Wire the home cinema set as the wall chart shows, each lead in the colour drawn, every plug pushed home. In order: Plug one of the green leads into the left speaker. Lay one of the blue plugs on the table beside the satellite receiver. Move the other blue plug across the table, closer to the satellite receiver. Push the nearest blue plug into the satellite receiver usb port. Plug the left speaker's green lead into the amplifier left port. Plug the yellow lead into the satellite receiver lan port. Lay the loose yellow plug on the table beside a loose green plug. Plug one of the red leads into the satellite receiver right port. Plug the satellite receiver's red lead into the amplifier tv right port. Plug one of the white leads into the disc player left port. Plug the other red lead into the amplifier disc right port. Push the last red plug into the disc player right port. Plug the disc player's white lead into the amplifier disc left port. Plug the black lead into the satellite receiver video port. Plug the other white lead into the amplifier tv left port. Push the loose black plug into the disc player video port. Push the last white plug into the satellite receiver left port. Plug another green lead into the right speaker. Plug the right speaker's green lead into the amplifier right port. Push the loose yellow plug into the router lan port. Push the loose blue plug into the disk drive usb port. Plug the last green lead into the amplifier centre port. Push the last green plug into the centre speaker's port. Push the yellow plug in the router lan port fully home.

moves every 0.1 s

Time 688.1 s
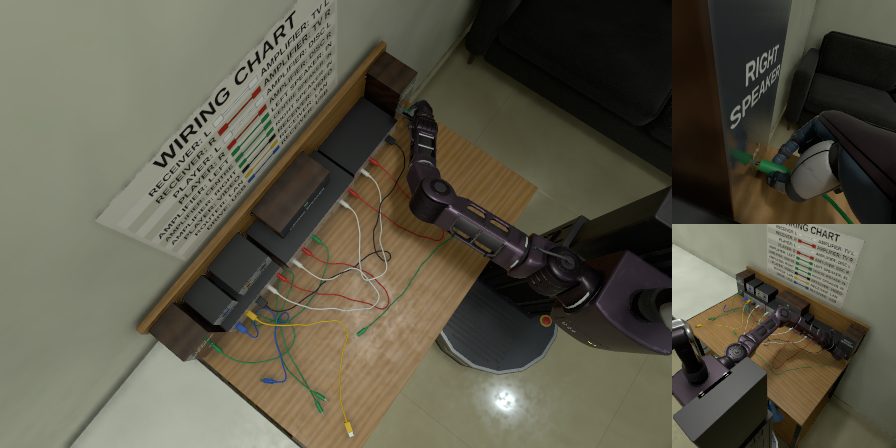C575 R557799418463587532565500576000t513531604i515549605m505538553r492536547l481535543e556732325

R495500501
R496499501i505476488
hold
hold
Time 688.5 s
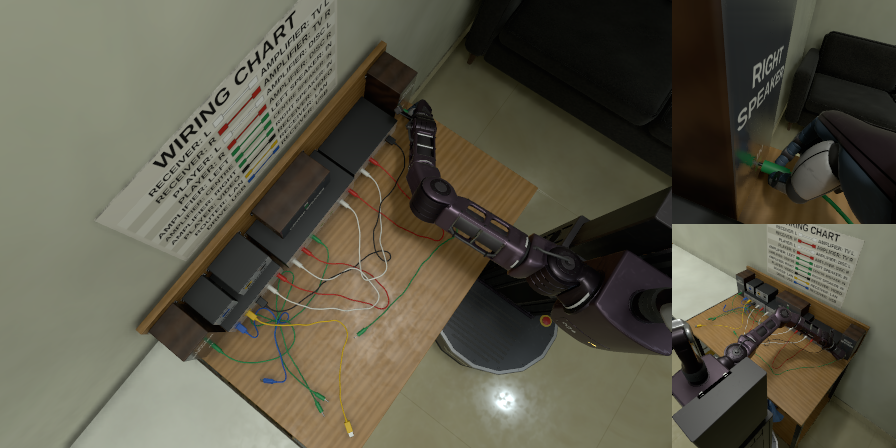C575 R556798418463587532565500576000t512531603i513549605m505538553r492536547l481535543e556732325

R495500501
R494500501t508527486i506473485
R494500501t509527486i506472485
hold
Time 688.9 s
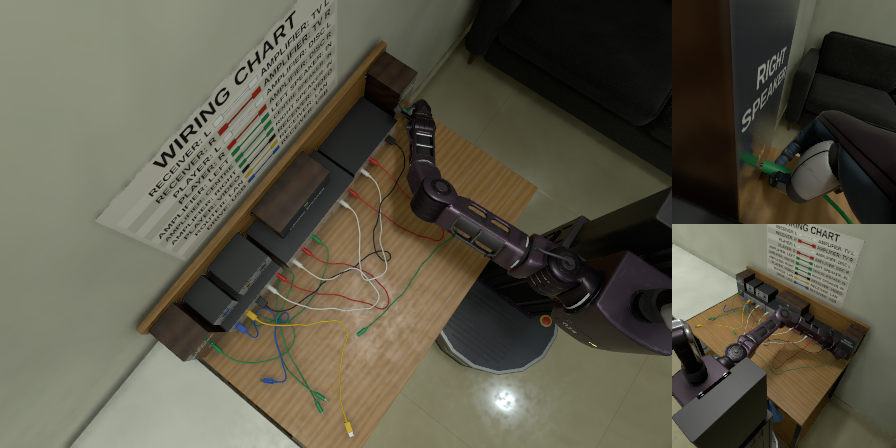C575 R556798419463587532565500576000t511531603i513549605m505538553r492536547l481535543e556733325

hold
R493500501
R491500501
hold
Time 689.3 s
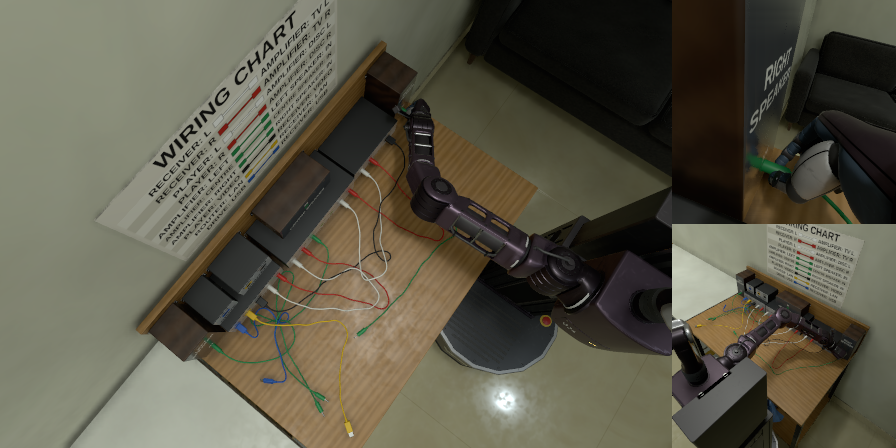C575 R555799419463588532565500576000t512532603i513550605m505538553r492536547l481535543e557733326

hold
hold
R499499500t505514495i503484494
R503499501501498501500t500499500i500499500
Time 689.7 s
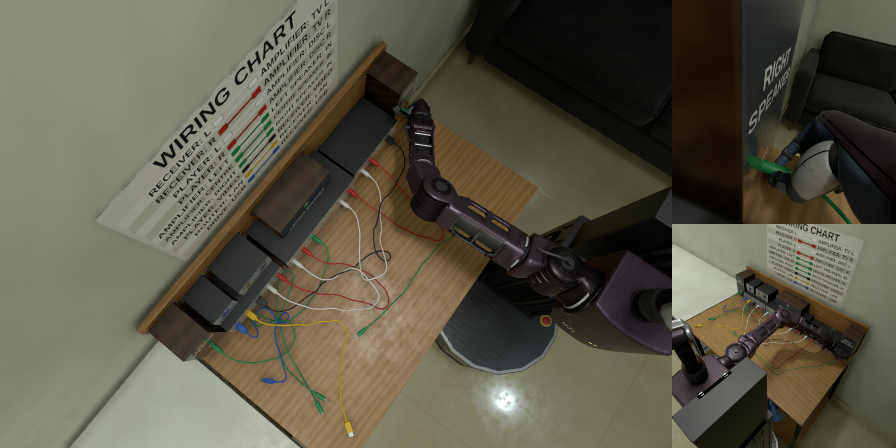C575 R555798419463587532565500576000t512531603i513550605m505538553r492536547l481535543e557733326

R504499501t500498500i500502500
R504499500t500497500i499504500
R505497498500499500500t501497500i500505500
R506493496i500503500
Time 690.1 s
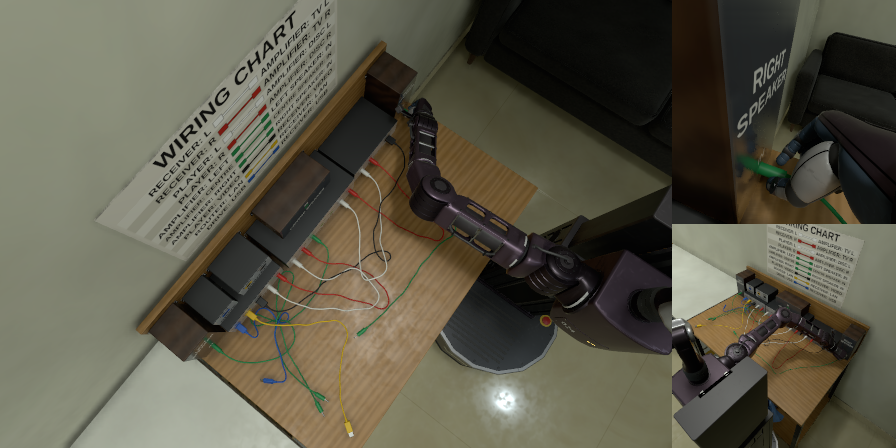C575 R557798419462587531563500577007t512526604i513554605m505538553r492536547l481535543e557732326

R507488494i500501500
R509484492500499501500t500498500m500500501r500500501l500500501
R512479490i499501500m500498503l501498502
R512477489501499500500t501497500m500499506r500498505l500499502
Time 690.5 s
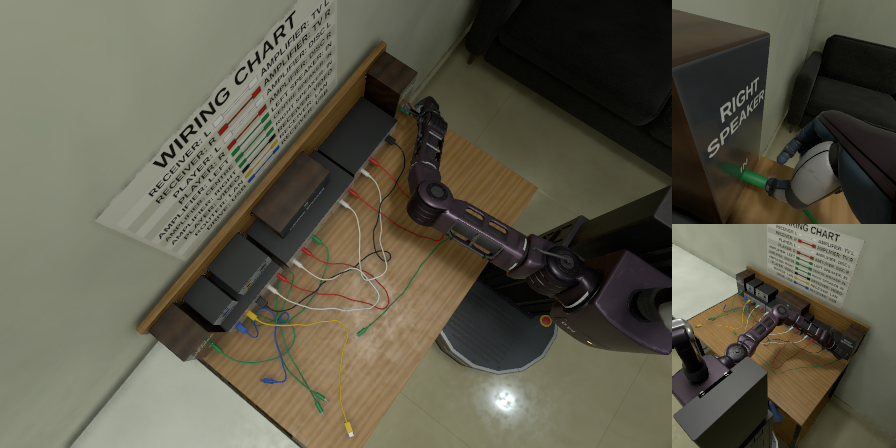C575 R561791416461587531563500578009t512524604i513555605m505536555r492536548l482534544e554730322

R508484492t501498501i500501500m500500504r500499504l501499504
Rm500500503r500499502l500499503
Rm500500502r500500502l500500502
Rl500500501
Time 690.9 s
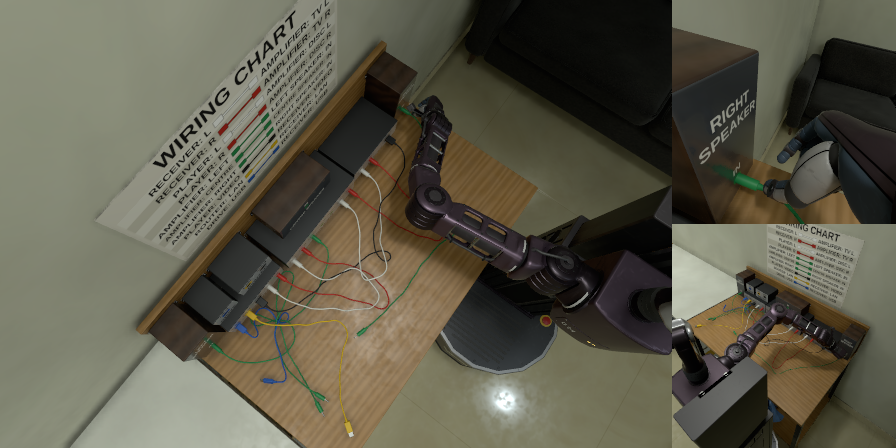C575 R562788415461587531562500578011t512523605i513556605m505536559r492534552l482533547e553730320

R502499498t500502500m500500504r500499504l501500503
R506497495t500507499i500495499m500500503r500500502l501499502
R511494491t500501500i499500500r500500502
R516491486t500499500i500499500m500501501l500500501
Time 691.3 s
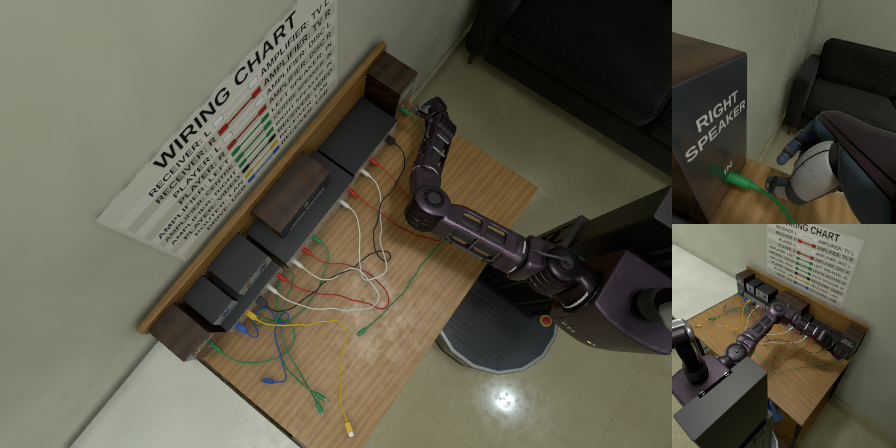C575 R565786413461587531562500578007t512526604i513555605m505536562r492534555l482533550e553729318

R519489483
R522488481e494538482
R526487479e498544485
R528486480e502537491
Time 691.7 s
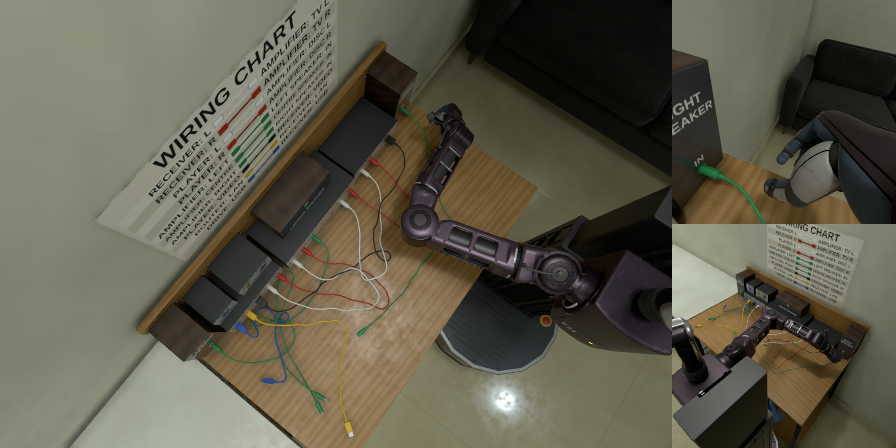C575 R575781405461586531562500578009t512524605i513555605m505537562r492534556l482533550e550743311

R524487482e505531496
R515491488e504520498
R506496495e503509501
hold
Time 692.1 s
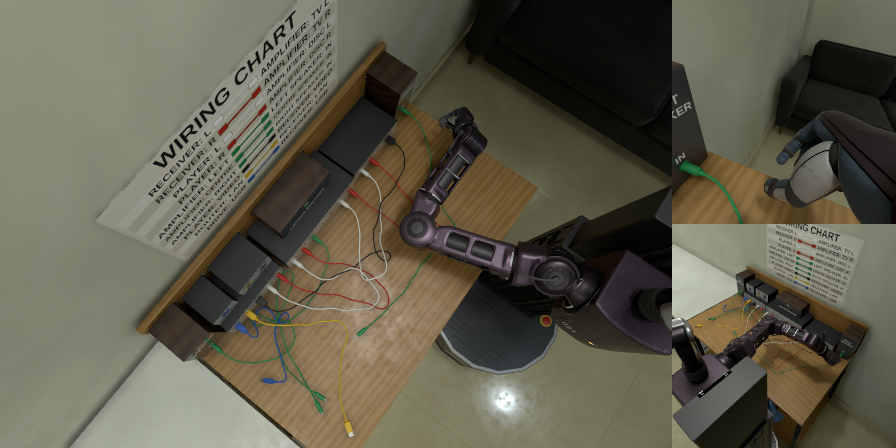C575 R580778401461586531562500578009t512524605i513555605m505537562r492534556l482533550e552752310

hold
hold
B496504500
B488514500
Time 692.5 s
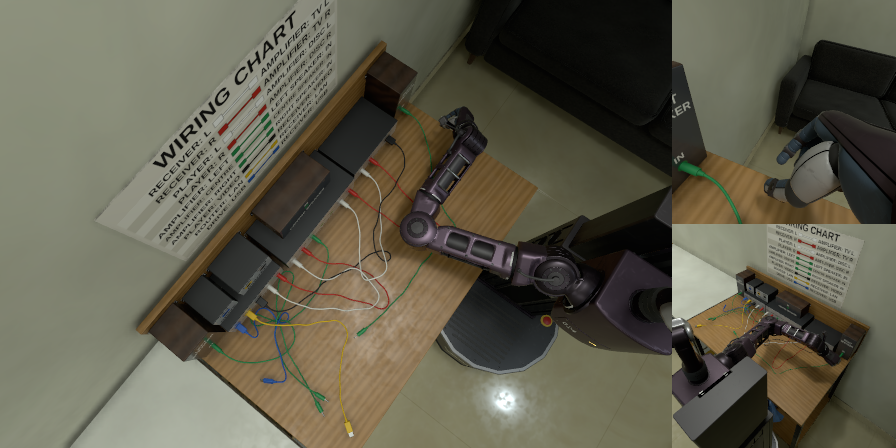C575 R581779401461587531562500578009t512524605i513555605m505537562r492534556l482533550e552752310

B478525500
B470535500
B465540500
B463541500
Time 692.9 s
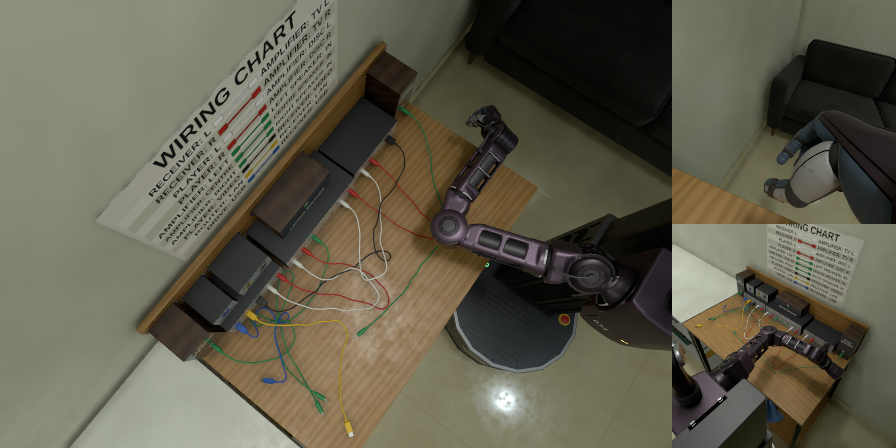C575 R603778402461586531562500578009t512524605i513555605m505537562r492534556l482533550e571752312

B466537500
B473531500
B482521500
hold
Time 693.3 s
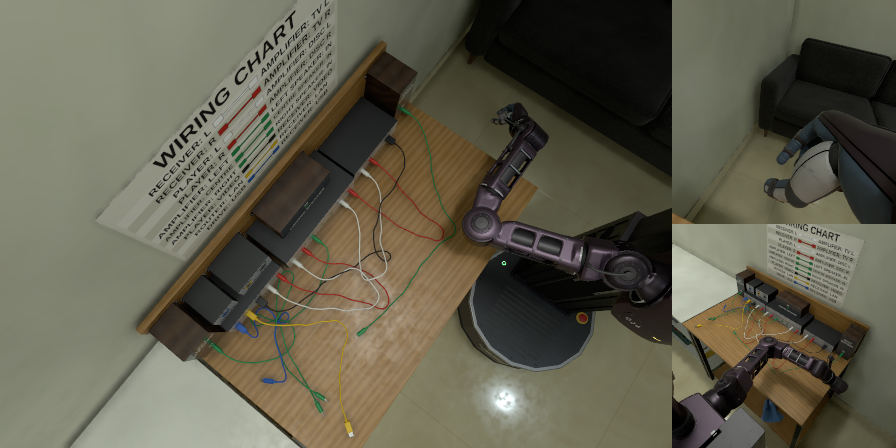C575 R619778404460586531562500578009t512524605i513555605m505537562r492534556l482533550e589752313

hold
hold
hold
hold
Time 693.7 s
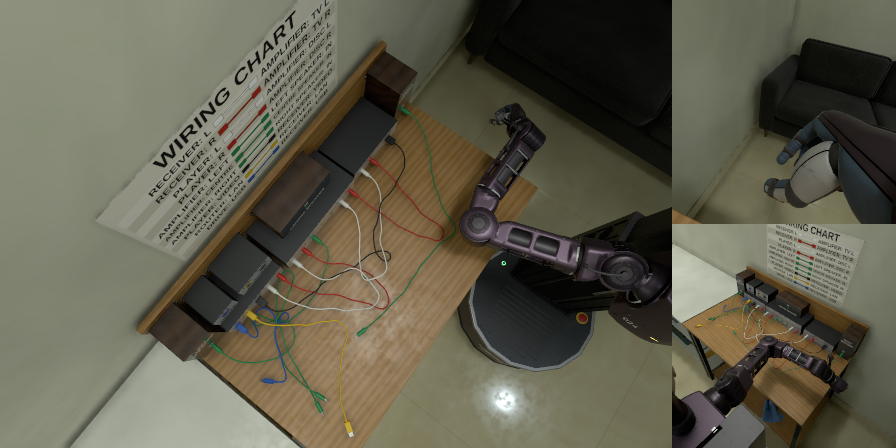C575 R617779404461587531562500578009t512524605i513555605m505537562r492534556l482533550e589752313

hold
hold
hold
R495500490500499500500
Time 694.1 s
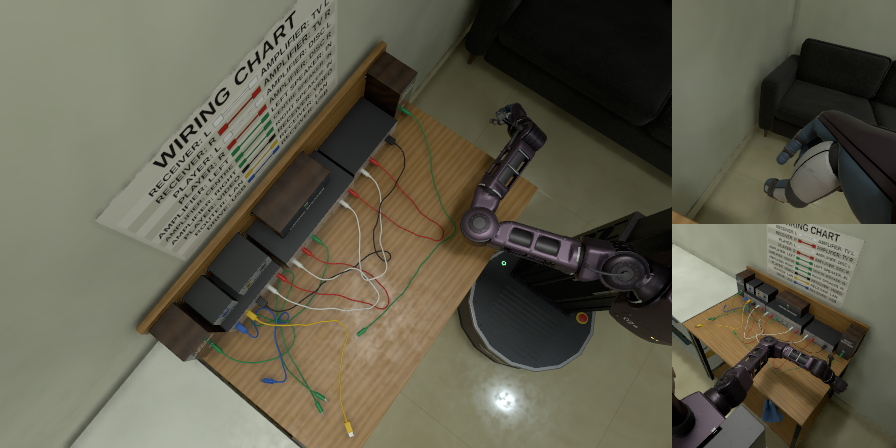C575 R617779403461587531562500578009t512524605i513555605m505537562r492534556l482533550e589752313

R489500480500497500500
R482501469500494500500
R477502461500493500500
R474503456500491500500
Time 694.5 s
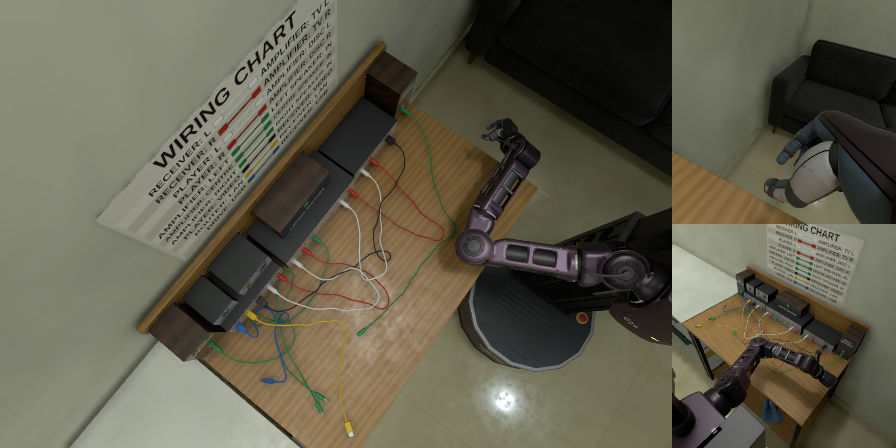C575 R609779389459587528555500583009t512524605i513555605m505537562r492534556l482533550e587757301

R473503454500490500500
R472503452500489500500
R471503452500488501500
R471503453500487501500e508506453
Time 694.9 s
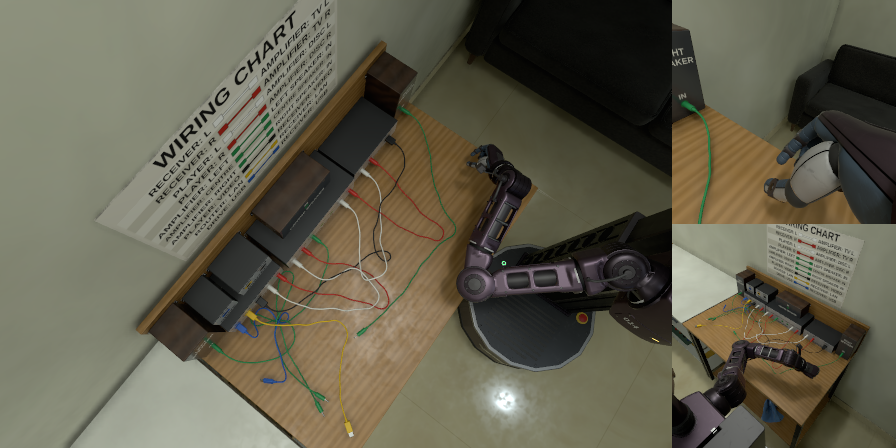C575 R596781369454586521540499591009t512524605i513555605m505537562r492534556l482533550e588763279

R471504453499487500500e510503453
R472503453499486500500e513502454
R472503452500486500500e517502455
R472503452500486500500e519500456
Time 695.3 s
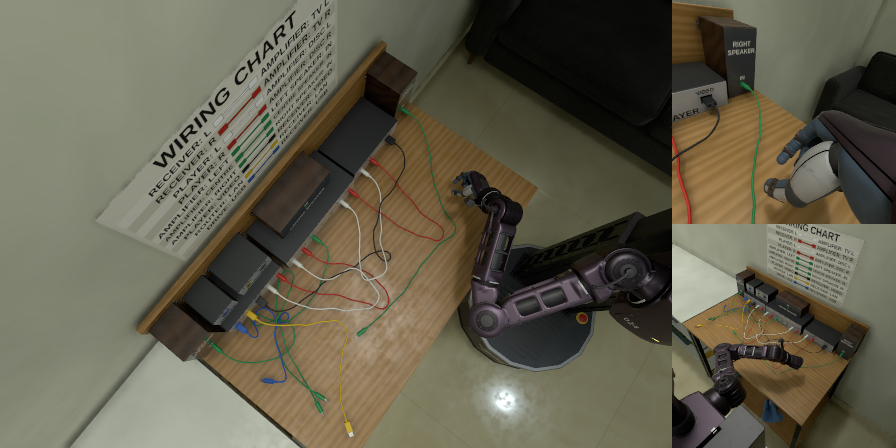C575 R584782348451587511521499598009t512524605i513555605m505537562r492534556l482533550e594764259

R471503453499485500500e520500460
R471503454499485501500e521498464
R472503454500485501500e522497466
R472503453500485500500e524499470
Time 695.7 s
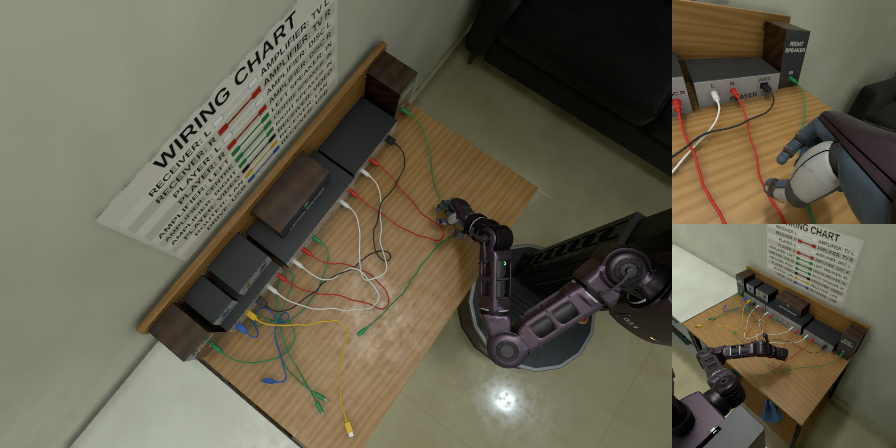C575 R571784328450587500499499600009t512524605i513555605m505537562r492534556l482533550e603763242

R471503453500485500500e527509477
R472503454500486500500e526513483
R472503454499486500500e525518489
R471503453499485501500e524524497
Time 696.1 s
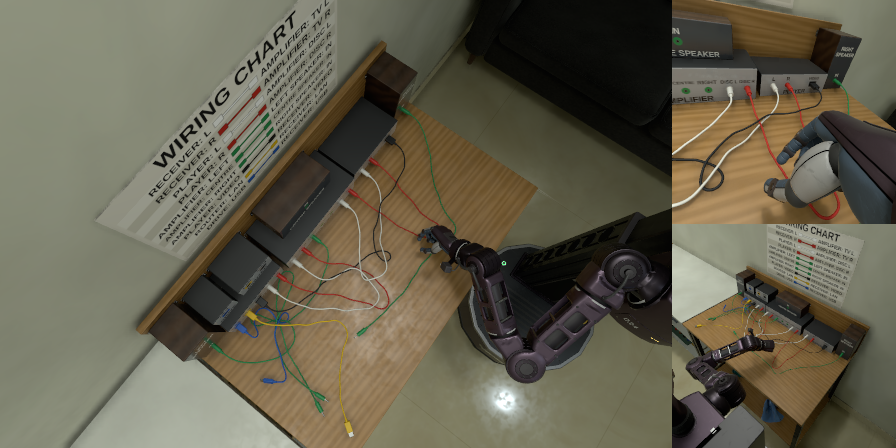C575 R558785307452587489478500598009t512524605i513555605m505537562r492534556l482533550e615768234

R472503454500486501500e521527504
R472503454500486501500e517527509
R471503454499486500500e511525514
R471503454499487500500e506522517
